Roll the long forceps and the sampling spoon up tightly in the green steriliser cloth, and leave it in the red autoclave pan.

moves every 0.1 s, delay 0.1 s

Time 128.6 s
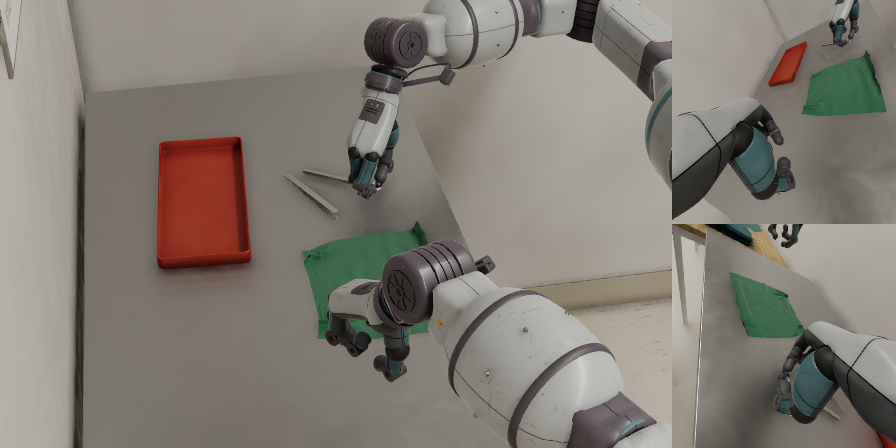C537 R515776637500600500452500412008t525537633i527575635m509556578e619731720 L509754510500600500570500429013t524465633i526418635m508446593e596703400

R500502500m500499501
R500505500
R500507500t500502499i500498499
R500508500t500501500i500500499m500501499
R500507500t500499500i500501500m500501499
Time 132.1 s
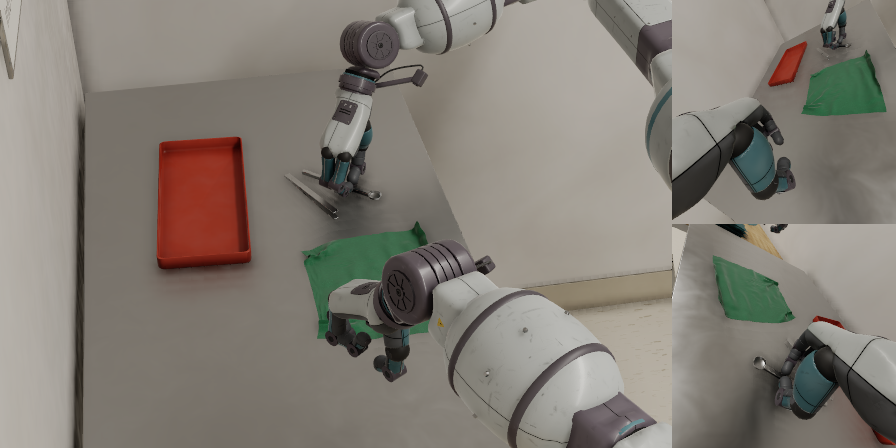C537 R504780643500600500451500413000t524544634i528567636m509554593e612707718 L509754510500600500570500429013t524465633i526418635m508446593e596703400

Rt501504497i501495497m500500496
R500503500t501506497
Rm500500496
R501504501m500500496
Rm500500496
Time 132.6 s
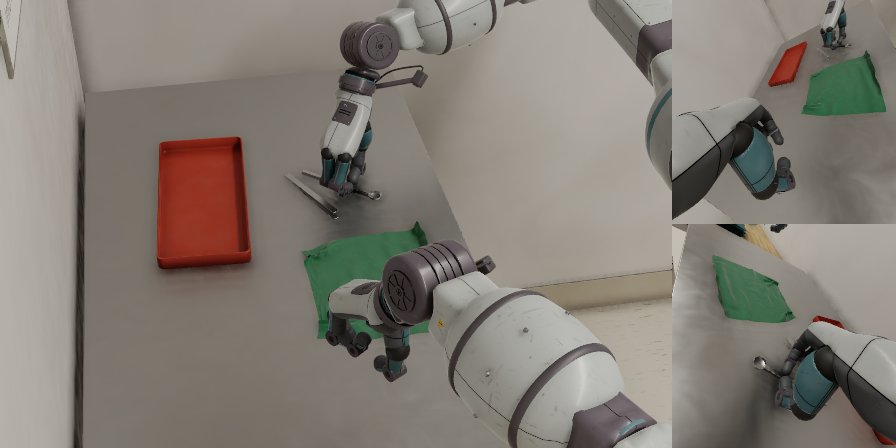C537 R504780643500600500451500413000t524543633i528567635m509554588e612707718 L509754510500600500570500429013t524465633i526418635m508446593e596703400

hold
Rt501505498m500500496
hold
Rm500500496
hold
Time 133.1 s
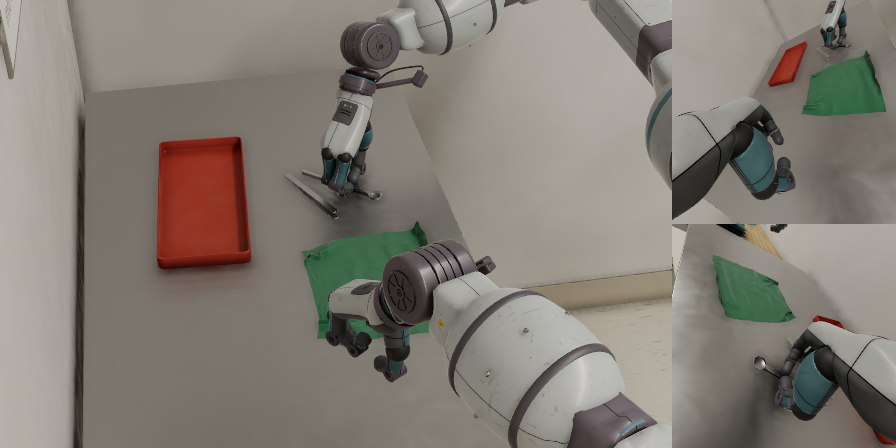C537 R504780643500600500451500413000t524544633i528567635m509554582e612707718 L509754510500600500570500429013t524465633i526418635m508446593e596703400

Rm500501497
R500504500
hold
hold
R499494500
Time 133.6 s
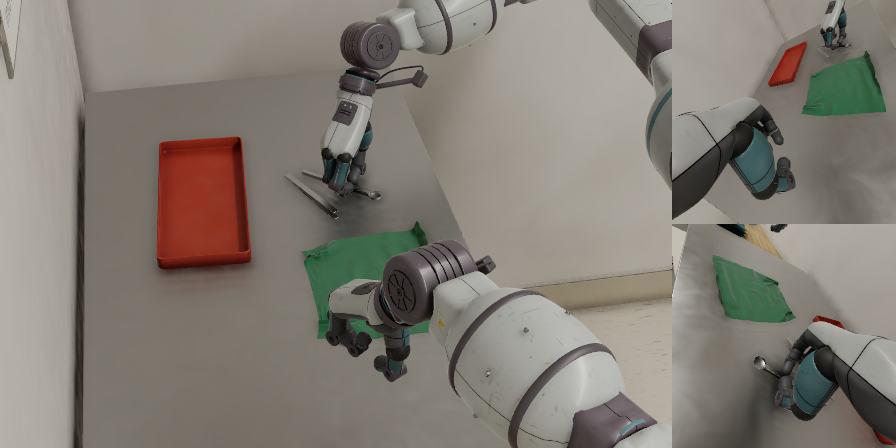C537 R504780643500600500451500413000t524543633i528567635m509555579e612707718 L509753510500600500570500429013t524465633i526418635m508446593e596703400

R499486500
R499474500
R501468497500501500500t501506497i501494497m500501500
R503468484500506500500
R505474469500512500500
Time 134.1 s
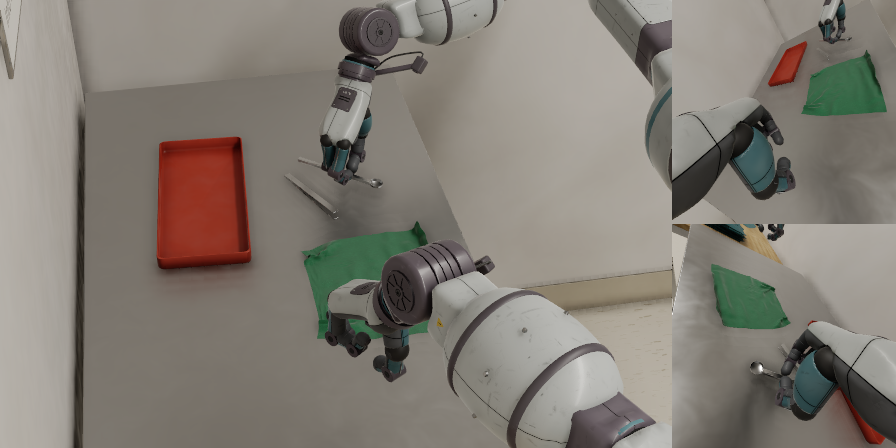C537 R503772643500600500450500413000t524544633i528567636m509555579e613706718 L509754510500600500570500429013t524465633i526418635m508446593e596703400

R506485455500517500500
R507495448500520500500
R507501447500520500500e483432475
R507501450500519501500e479428467
R507501453500518501500e476434462
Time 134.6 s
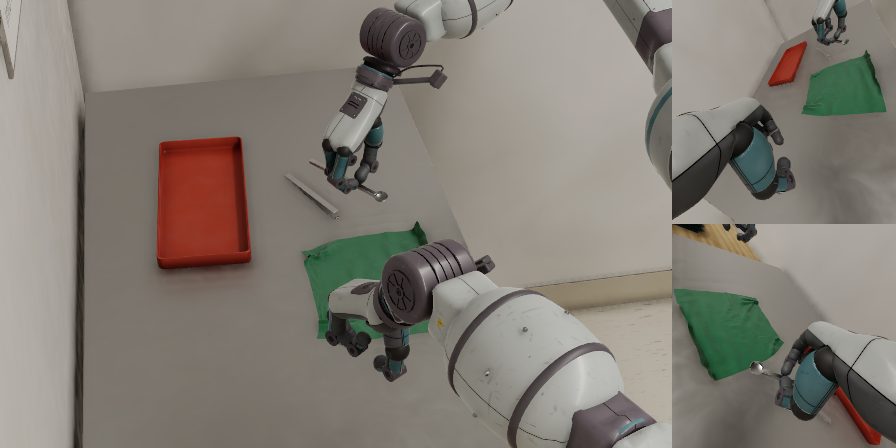C537 R506765622501600501428501431000t524544633i528567636m509556579e608684712 L509754510500600500570500429013t524465633i526418635m508446593e596703400

R507501453499518501500e474459469
R507502453499518501500e470487479
R506501452499519501500e465496480
R506500450499520501500
R507500446499521500500
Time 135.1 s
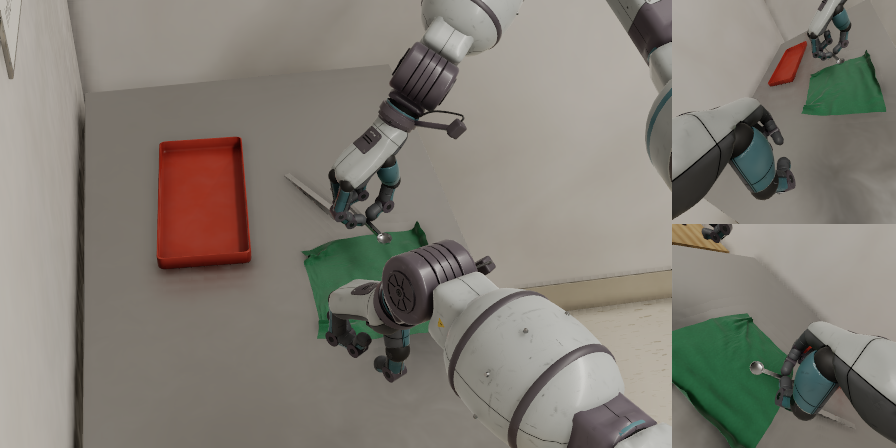C537 R510765597500600501408501460000t524544633i528567636m509556579e590664693 L509754510500600500570499429013t524465633i526418635m508446593e596703400

R508502444499521500500
R507508451499519500500e453486451
R505516462499515501500e456506465
R502524480499509500500e466518481
R500529494e477520492
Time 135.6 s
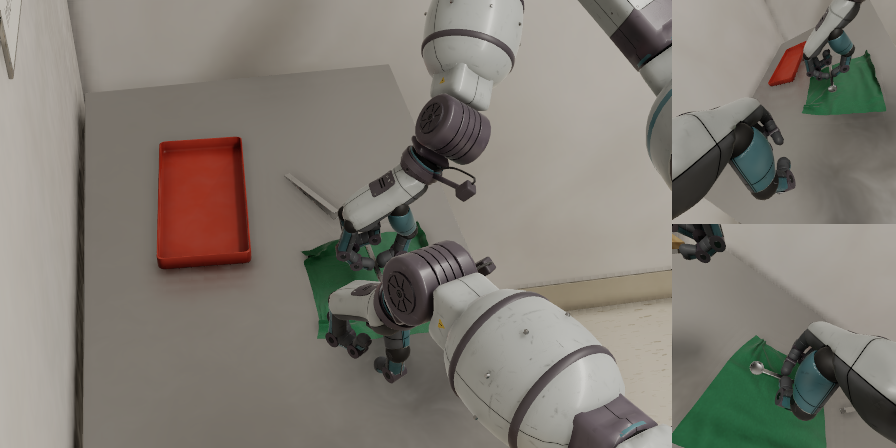C537 R513768574500600501401500489000t524544633i528567636m509556579e571658674 L509754509500600500570500429013t524465633i526418635m508446593e596703400

R500524500e486518501
R501517500e490518504
R500508500
hold
hold
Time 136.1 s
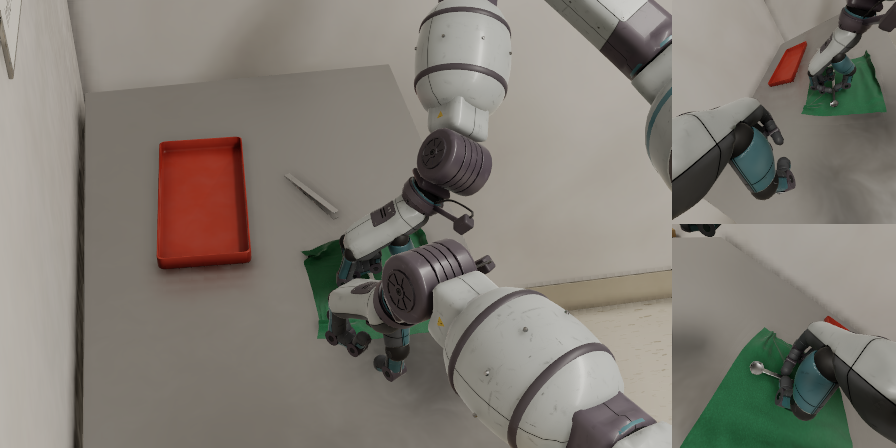C537 R513779572500600500400501492000t524544633i528567636m509556579e563666672 L509754510500600500570500429013t524465633i526418635m508446593e596703400

hold
R501501500500502500500t500503499i500497498
R500502500500504500500t500499500i500499500
R500502500500504500500i500501500
R500499500
R500488500t500499500i500503500m500500501
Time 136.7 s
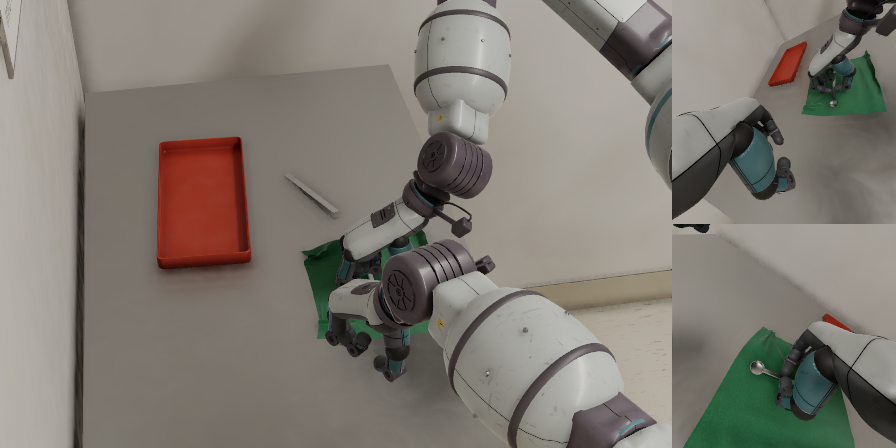C537 R513779572500600500400500496000t524543633i528567636m509556579e562666671 L509754510500600500570500429013t524465633i526418635m508446593e596703400

R500476501i499504500m500499506
R497467508500498500500t500496500i499507500m500500507
R494466518500495500500t500493500i498509500m500500507
R487476534500492500500t500490501i498510499m500500507
R482489547500489500500t500493501i499507500m500499506
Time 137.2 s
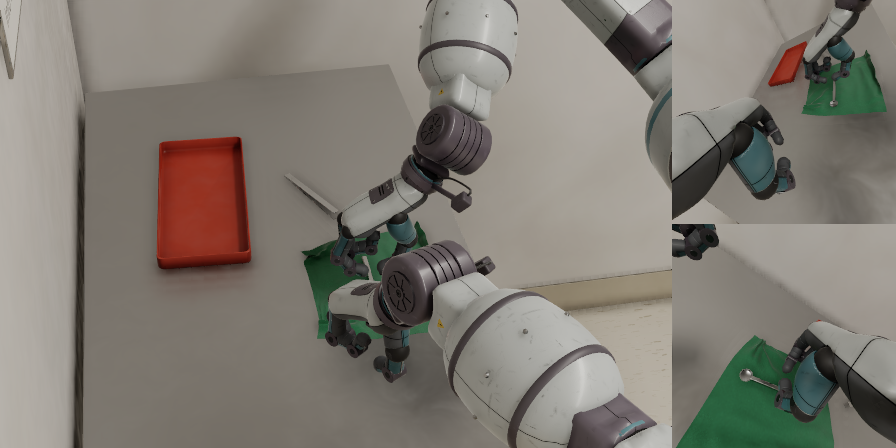C537 R512768575500600500400500493005t524539633i527574636m509556586e571662677 L509754510500600500570500429013t524465633i526418635m508446593e596703400

R479497554500488500500t500498500m500499505
R479498554500487500500t500501499
R480498553500487500500t500502499e537534541
R480498552500487500500e533535535
R480498553501487500500e530535530
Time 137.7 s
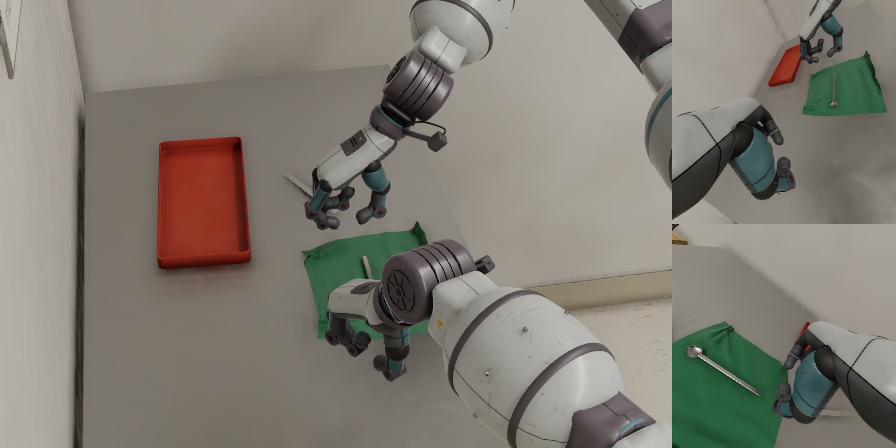C537 R502765600500600500404500472013t524534633i526581635m509554593e590675700 L509754510500600500570500429013t524465633i526418635m508446593e596703400

R479498554501487500500
R479499553501487500500
R480499552501488500500
R482505548501489501500
R484511541500490501500
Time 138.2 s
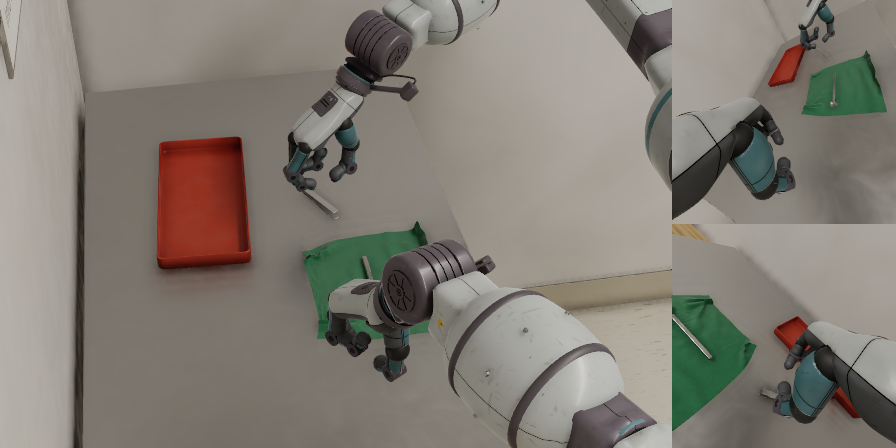C537 R492764627501600500412500452013t524535633i526581635m509554593e602692712 L509754510500600500570500429013t524465633i526418635m508446593e596703400

R490520525500493500500
R495522510
R500517501
hold
R501500499
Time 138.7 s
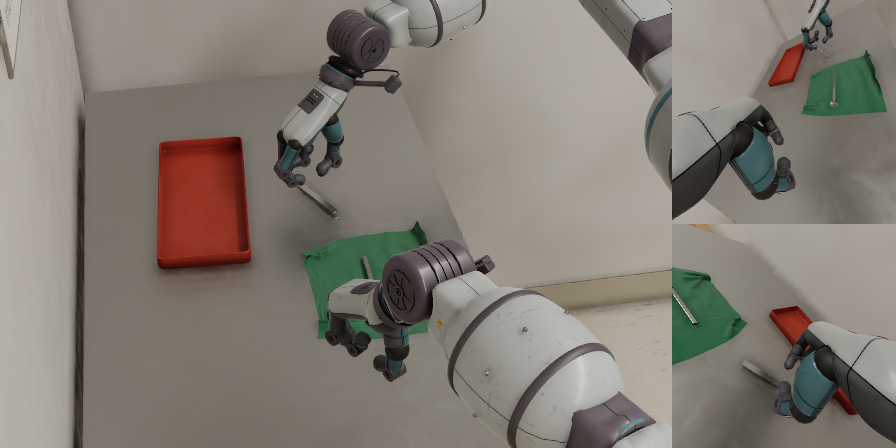C537 R488772638500600500418500443013t524535633i526581635m509554593e603698714 L509754510500600500570500429013t524465633i526418635m508446593e596703400

hold
hold
R499504500
R499511499500501500500
R499516499
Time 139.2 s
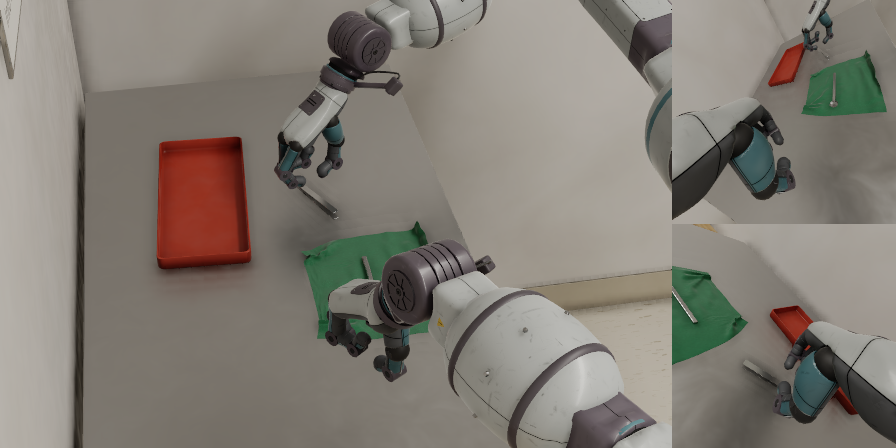C537 R488772638500600500418500443013t524535633i526581635m509554593e603698714 L509754510500600500570500429013t524465633i526418635m508446593e596703400

R499517500
R500514500
R500510500
R500505500
R500504500
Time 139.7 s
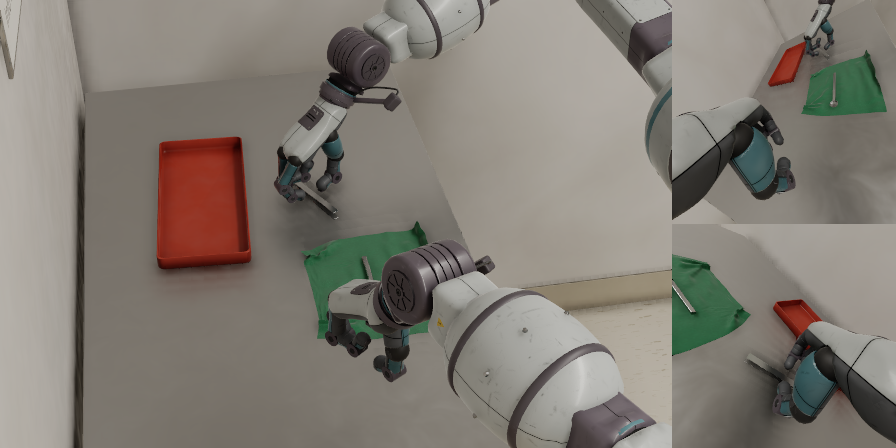C537 R487780638500600500417500444013t524535633i526581635m509554593e601698713 L509754510500600500570500429013t524465633i526418635m508446593e596703400

R500503500t500503500i500496500
R500502500t500504500i500495500
Ri500495500
Rt500503500i500495500
Ri500495500
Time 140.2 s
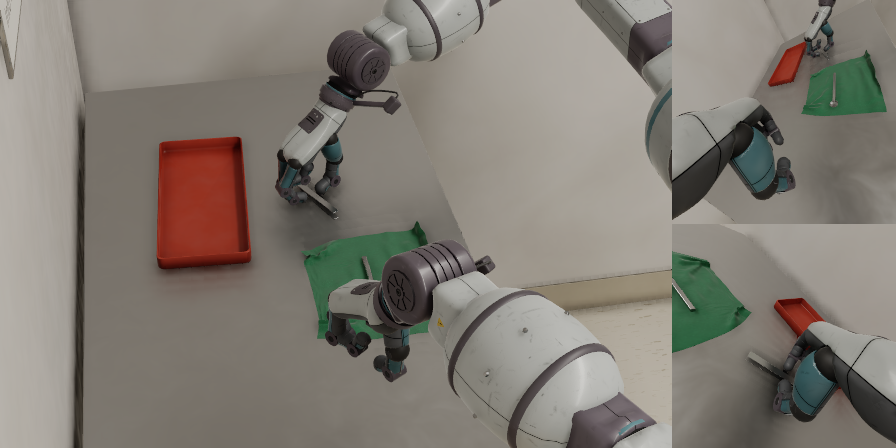C537 R487781638500600500417500444007t524538633i526577636m509554593e601699713 L509754510500600500570500429013t524465633i526418635m508446593e596703400

Rt500502500i501495500
Rt500503500i501495500
Rt500504500i501495500
Rt500504500i500495500
R500501500t500501499i500498499
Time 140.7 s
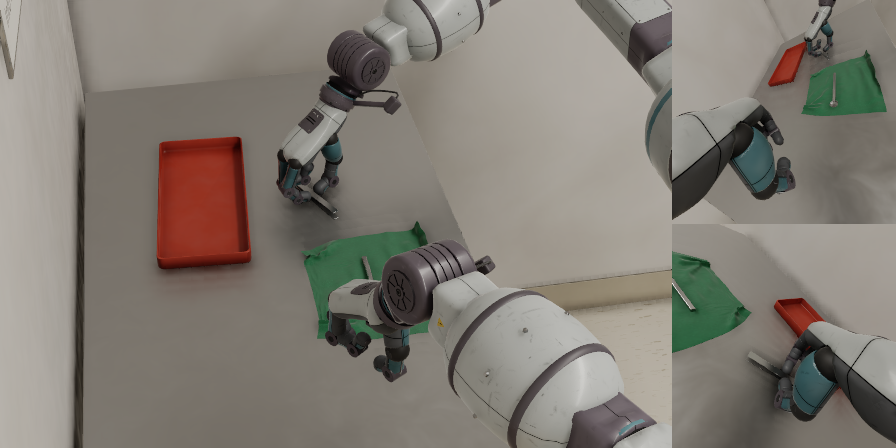C537 R487781638500600500417500444000t524541634i527570636m509554593e601699713 L509754510500600500570500429013t524465633i526418635m508446593e596703400

R500503500t501502498i501497497m500500497
R500504500t501505497i501495496m500499496
R500504500
Ri501495498m500500496
R500504500m500500496
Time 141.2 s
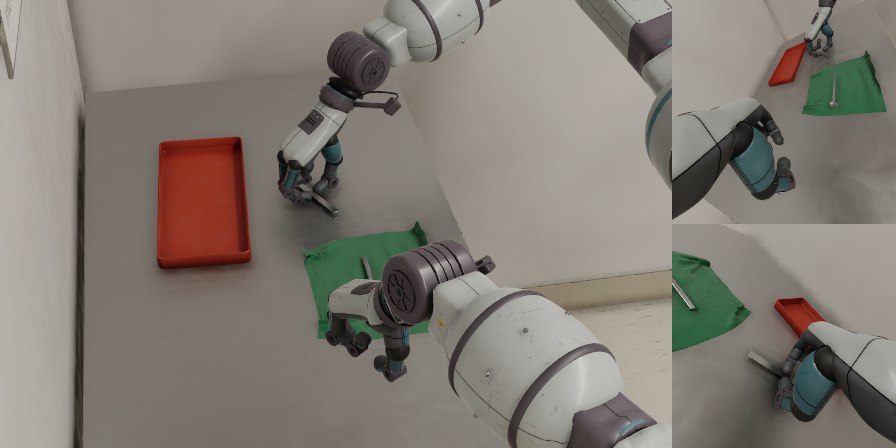C537 R487781638500600500417500444000t524542632i527569635m509554589e601699713 L509754510500600500570500429013t524465633i526418635m508446593e596703400

Rm500500496
Rt501505499m500500496
hold
Rm500500496
hold
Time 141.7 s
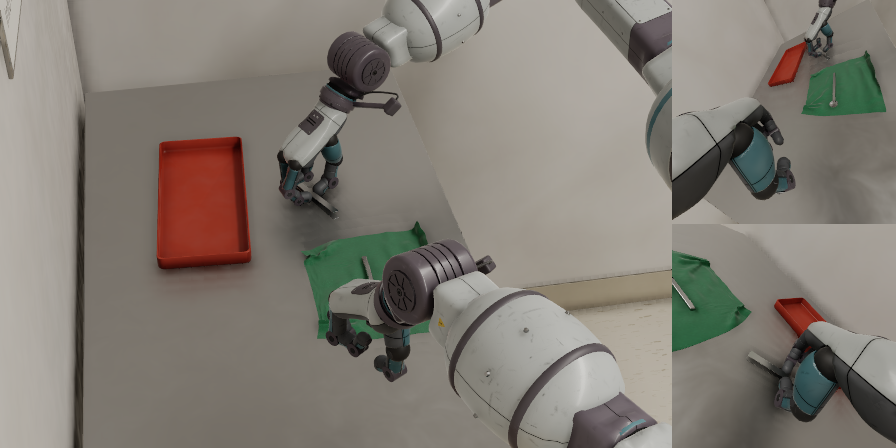C537 R487781638500600500417500444000t524542632i528569635m509554583e601699713 L509753510500600500570500429013t524465633i526418635m508446593e596703400

Rm500501497
hold
hold
R499494500
R499487501
R499476500
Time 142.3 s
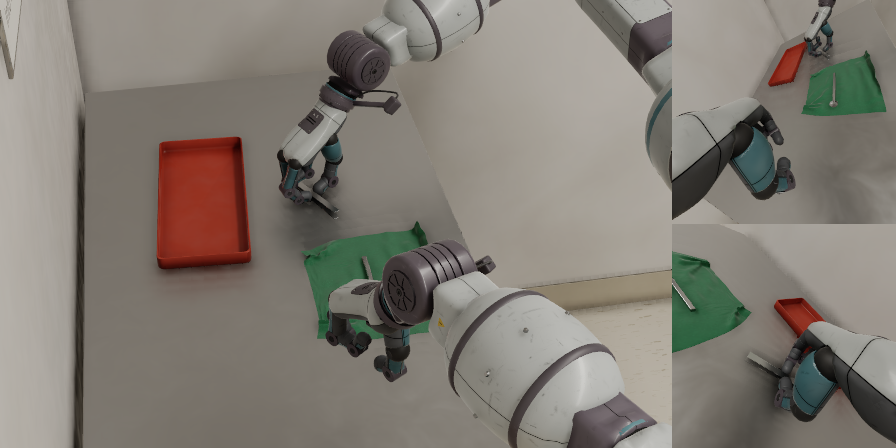C537 R487779638500600500417500444000t524542633i528569635m509555579e601698713 L509754510500600500570500429013t524465633i526418635m508446593e596703400

R502469498500501500500
R505467485501504499500
R509473470501508498500
R513484456501511498500
R515494449501512498500
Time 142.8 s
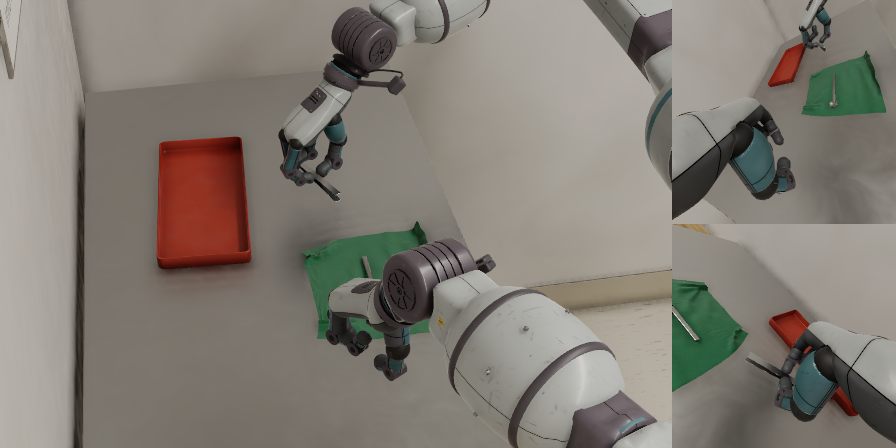C537 R490766631502600500413502450000t524542633i528569636m509555579e602693712 L509753510500600500570500429013t524465633i526418635m508446593e596703400

R516500447501513497500
R516501447501513497500
R516501447500514497500e470464467
R516500447500514497500
R516500447500513497500
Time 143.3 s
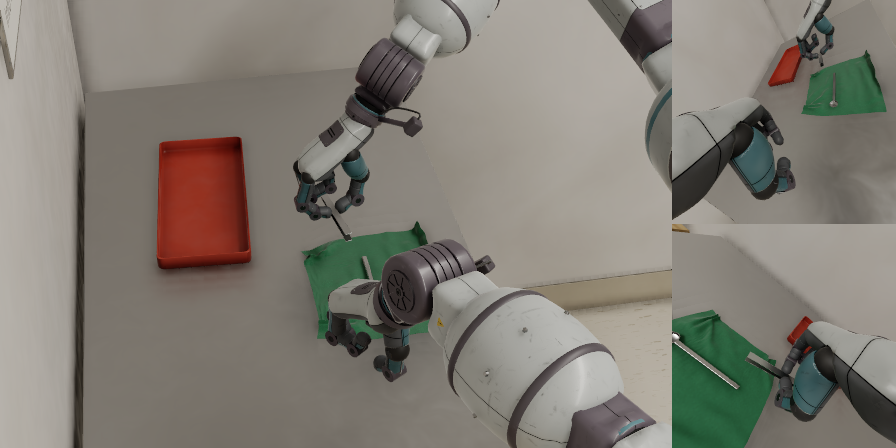C537 R498766604506600502404507472000t524542633i528569636m509555579e589672698 L509754510500600500570500429013t524465633i526418635m508446593e596703400

R516501449500513498500
R514508455500511498500
R511516465500509498500
R506525480500505499500
R502528493
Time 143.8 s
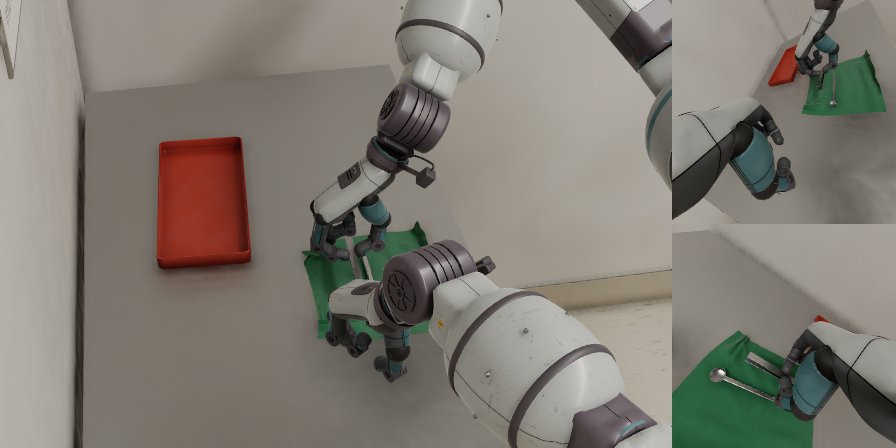C537 R505770582510599501401510491000t524542633i528569636m509555579e574659678 L509754510500600500570500429013t524465633i526418635m508446593e596703400

R500524500
R500516501
R500508501
hold
R500500500
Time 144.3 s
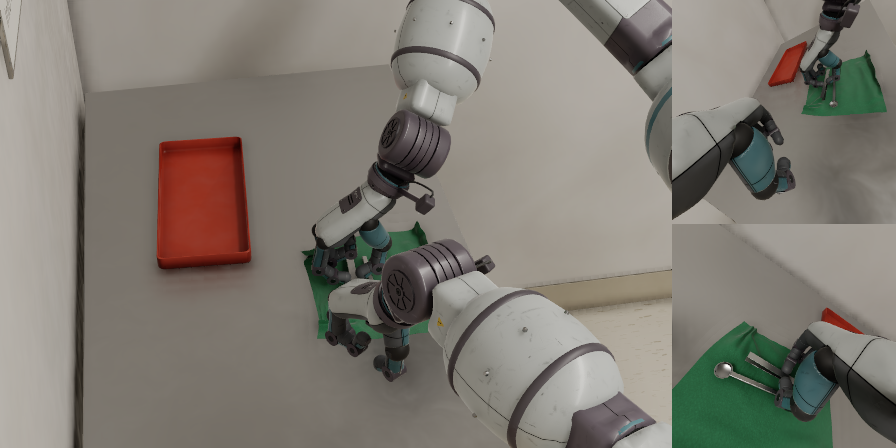C537 R505779582510599501401510491000t524542633i528569636m509555579e568663674 L509754510500600500570500429013t524465633i526418635m508446593e596703400

hold
hold
R500501498500497500500t500503499i500497499
R501501496500494500500t500499500i500499500 L499501502
Ri500501500 L496504510500504500500
R501498499500498500500 L493508520500508501500
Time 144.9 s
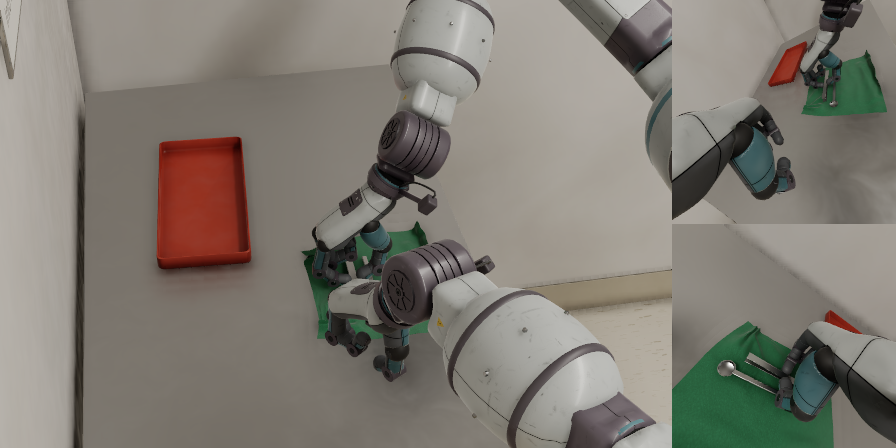C537 R505779581510599502402510486000t524541633i528569636m509555579e567663674 L509754511500600500569500428013t524465633i526418635m508446593e594704400

R500488501t500497500i499506500m500499504 L489513531501512501500
R499476501500499500500t500499500i499504500m500500507 L487516538501515500500e467508524
R496469503500495500500t500496500i499506500m500499509 L486518543501517500500e463511529
R494472506499489500500t500494501i499507500m500500508 L485517544501518501500e462512533
R492483508498481501500t500492501i499508499m500500506e517509522 L485519545501518501500e464516533
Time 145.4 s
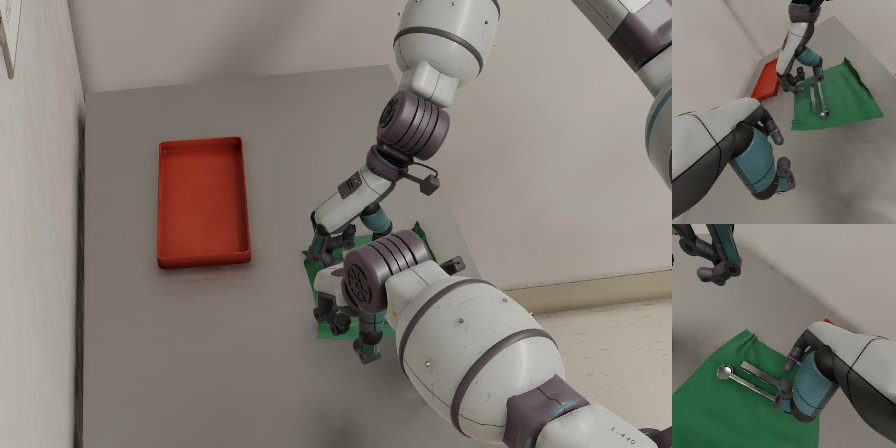C537 R505770581510599502402510481006t524538633i527575636m509554587e572660676 L503761528500600501551501414013t524465633i526418635m508446593e582707409

R490492509498474501500t500496500e513519526 L484518544501517501500e465516535
R490501510498471501500t500499500m500500502 L486519542501516500500e467519536
R487501510497470502500i500501500 L486514539501515501500e471515535
R489504510497471502500t500501500e503534523 L489513532501513501500
R489504510497472501500e499549526 L492511525501510501500
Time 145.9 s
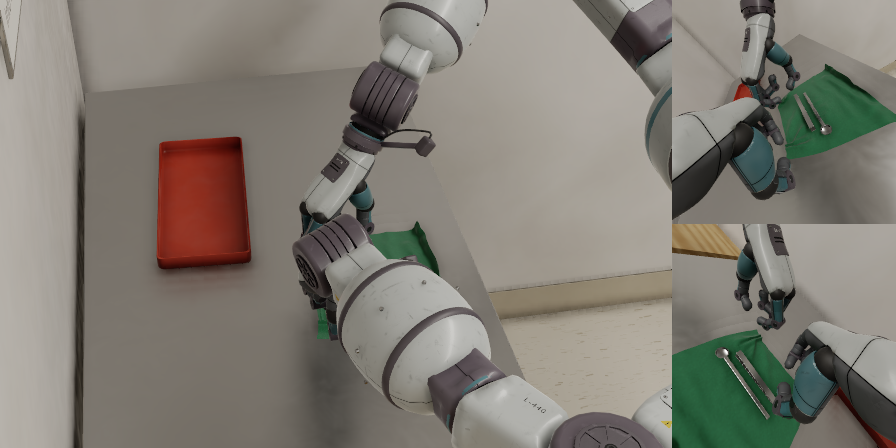C537 R499767586506600503421507439014t524533634i526582635m509554592e577667687 L496769549500600502524502403013t524465633i526418635m508446593e565715427

R489504511498472501500e496550522 L494507516501506500500
R488504512498472501500
R488504511497471502500
R488504510497470502500
R488504511498469501500
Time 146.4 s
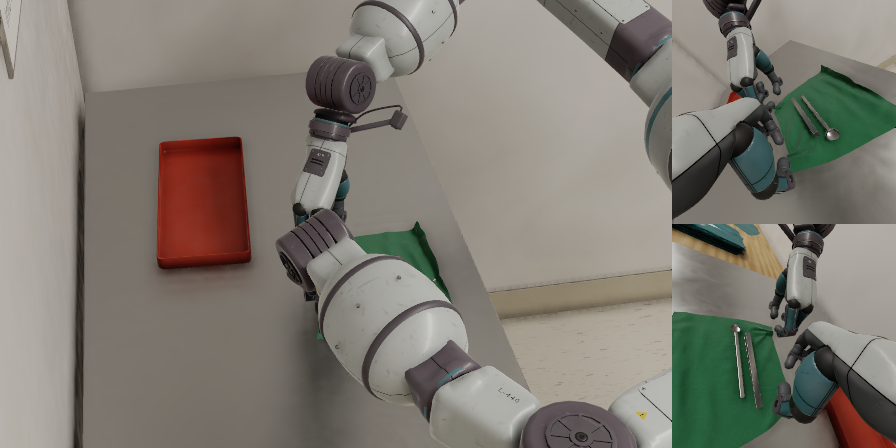C537 R493769591503600501459502409014t524534634i526582635m509554592e576687696 L494772554500600503517503401013t524465633i526418635m508446593e560719434

R487504512498468501500
R487505511498469501500
R488505510498472502500
R491503508499477501500
R495501504499487500500
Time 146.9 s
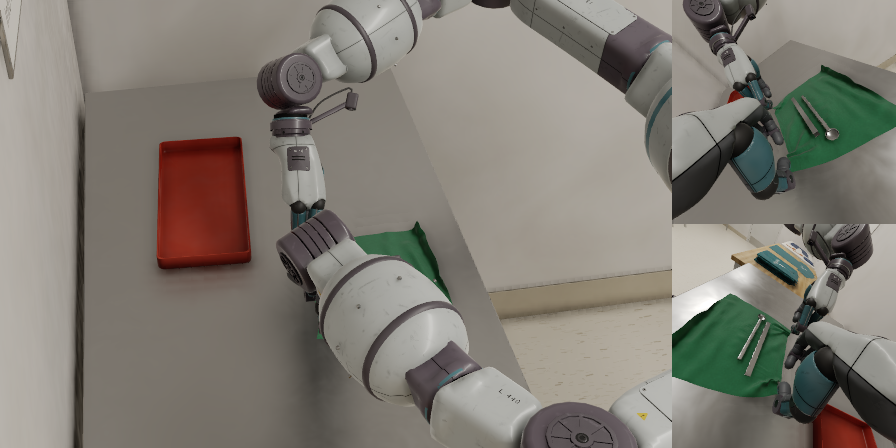C537 R487771596500600497509497400014t524534634i526582635m509554592e568698692 L494772554500600503517503401013t524465633i526418635m508446593e560719434

R498500501500496500500
hold
hold
R503509497t500502500i500498501 L502508503t500498500i500503500
R505518495t500501499i500499500 L504517506t500497499i500503499m500500499
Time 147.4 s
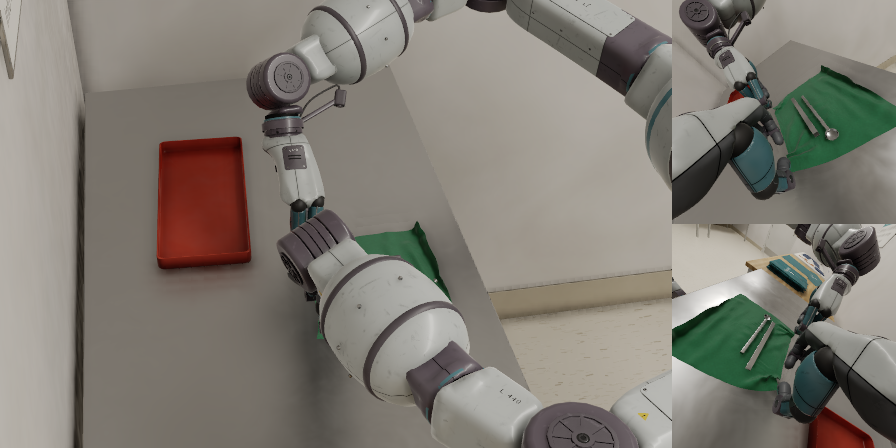C537 R487771597500600497516497401014t524534634i526582635m509554592e565699690 L494772554500600503517503402013t524465633i526418635m508446593e560719434

R504522495t501504499i501497499m500500497 L504521506t500499500i500501500m500499500
R502517497t500502500i500499500m500500501 L502517504t500499500i500502500
R501515499t501500500i500498500m500500501 L501515502t501496499i501505499m500500497
R501514499t500499501i500500501 L501514500t500502500i500501500m500500501
R500509500t500499500i500499500 L500509499t500501500i500499500m500500501
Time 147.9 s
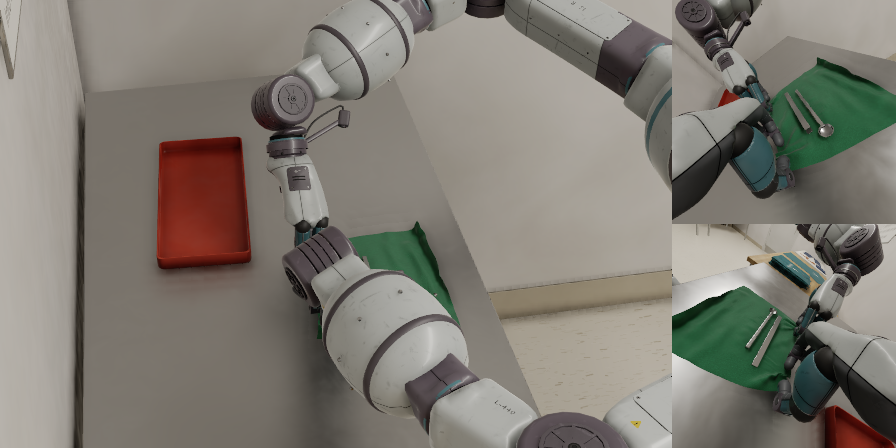C537 R488780595500600497516497401010t524536633i526579635m509554593e564701690 L495781556500600503517503402007t524462632i527423635m508445591e559723435

Rt500501500i500501500 Lt500502501i499497501m500500502
L500504500t500501502i499497502
Lt500502502i499497502
Rt500500501 Li499497502
Rt500502501i500497501 Lt500498501i500502501
R500503499t500504501i500496501 L499504500t500496501i500504501
R500504499 L499504501
R499504499t500503500i501495500 Lt500497501i500504501e500497500
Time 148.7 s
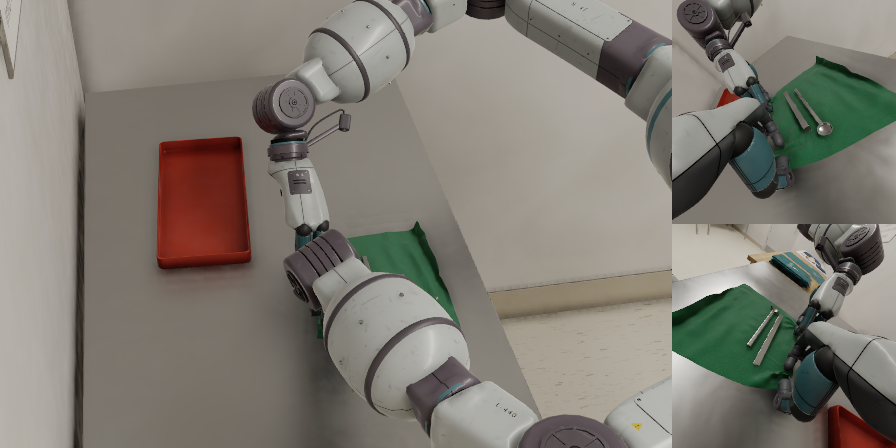C537 R488781595500600497516497401006t524539633i526577635m509554593e564702690 L496781556499600504517504402005t524460633i526424635m508446593e559724434

R499504499t500502500 L499504501t500498501i500504501
Rt500502500 L499504501t500498501
R500504500t500502501i500501501 Lt500502500i500500501
R500504500t500499500i500499500 Lt501497498i501504498m500500498
Rt500503498i500495498m500500497 L499504501t501493497i501507497m500501496
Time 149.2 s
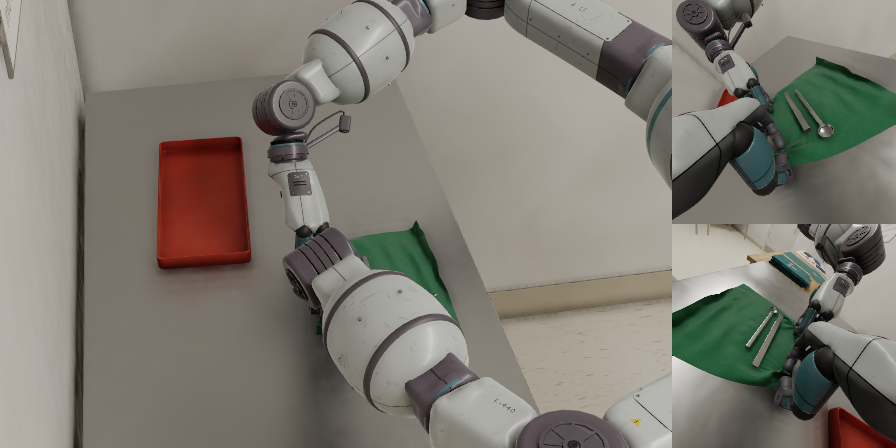C537 R488781594500600497516497401000t524544633i527573635m509554593e563702690 L495781557500600504517504402000t524457633i527428635m508446593e559723435

R499504499t501507496i501491496m500499496 Lt501490496i502510496
Rt501508497i502491497 L499503501m500500496
R500502500t501506498i501493498m500500496 L500502500t500494498i501507498m500500496
Rt501505499m500500496 Lm500500496
Rt501506498i501494498m500500496 Lm500500496
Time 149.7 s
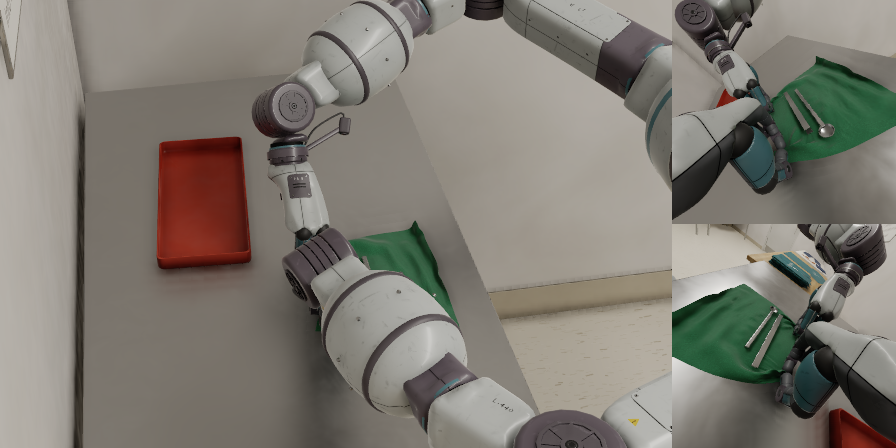C537 R488782593500600497516497401000t525548630i528568633m509553588e563702689 L495781558500600504517504402000t525451631i528432633m508446587e559723435

Ri501493498m500500496 Lt501493497i502508497m500500496
Rm500500496 Lm500500496
Rt500507497m500500496 Li501508497m500500496
R499502502500499500500i501493497m500501497 L500502500499501500500m500499497
R501497502500493500500m500501498 L501498500499507501500
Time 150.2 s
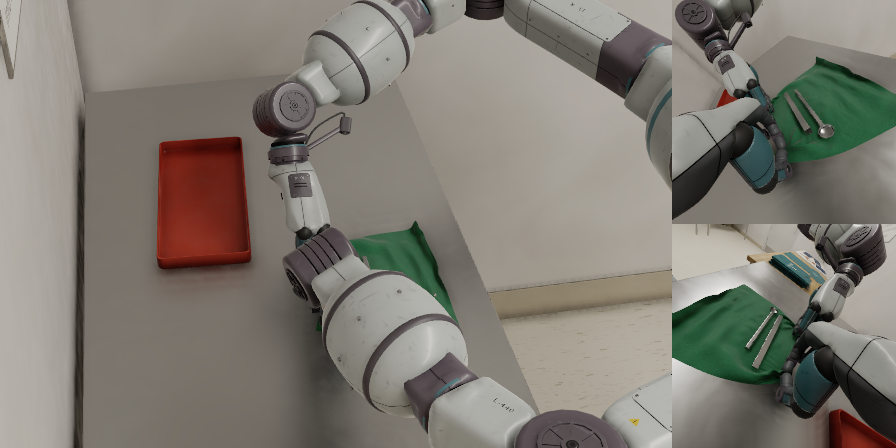C537 R489782593500600497516497401000t525548631i528567633m509554582e563702689 L495781558500600504517504402000t525451632i529433634m508446581e559723435

R504490502500486500500m500501498 L503492501500515501500t501492497m500498499
R506485501500482501500t501508497i501492497m500501498 L504487502500519500500i502508496
R506485501500482501500m500501499 L505486501500518500500
R504490501500488500500 L504491501500511500500t501492496i502509495
Ri502491496 L502496500500505500500t501492496
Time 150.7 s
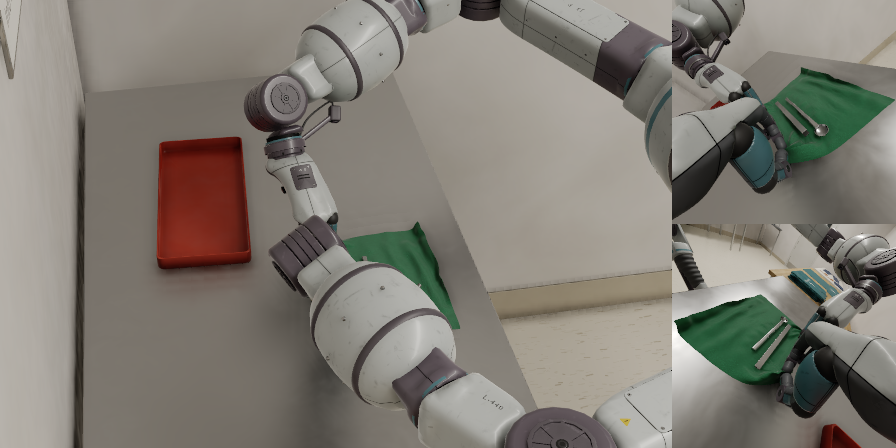C537 R491776594500600496540496408000t524549632i528567635m509555578e561701687 L497776558499600504492504400000t525451632i529433635m508444579e557726439

Rt501509496
hold
R500500501
R503499501500496502500i501490495 L502499501499503502500e499495501
R508497501500489505500 L507497502498511505500
